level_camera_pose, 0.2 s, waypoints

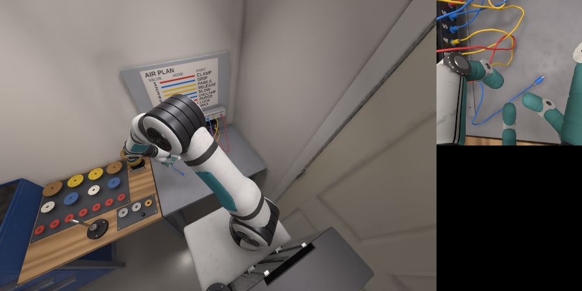R -249 675 497, 40 79 46, -52 61 -60, 33, tips 0 -24 133, 113 -36 129, 14 20 132, -14 20 132, -111 -36 131. Base. Camera 880, 0 77 64, 100 0 0
R438669374540579546448561440033t500500500i500500500m500500500r500500500l500500500 B500500500

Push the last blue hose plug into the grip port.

R438675374543585530424553461033l498499498
